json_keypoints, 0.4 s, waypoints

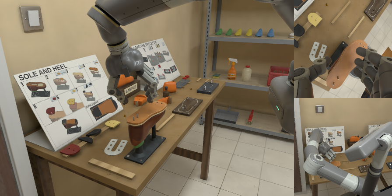R 581 41 201, -11 -38 -92, -89 -37 26, 59, tips 0 -42 176, 30 40 178, 0 40 178, -30 41 178. Base. Camera 327 727 471, 28 -89 -36, -96 -29 -2
{"arm": {"points": [594.0, 86.5, 311.2, 615.9, 55.6, 190.7, 545.4, 26.8, 211.1], "thumb": [0.0, -42.0, 175.8], "index": [30.3, 40.1, 178.0], "middle": [0.0, 40.0, 178.1], "ring": [-30.3, 40.6, 178.0]}, "base": [0.0, 0.0, 0.000]}

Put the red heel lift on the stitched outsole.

{"arm": {"points": [629.5, 86.9, 300.0, 644.9, 94.2, 175.1, 604.6, 30.2, 190.2], "thumb": [0.0, -41.5, 175.7], "index": [30.3, 40.2, 178.1], "middle": [0.0, 39.0, 178.3], "ring": [-30.3, 39.3, 178.0]}, "base": [0.6, 0.0, 0.001]}
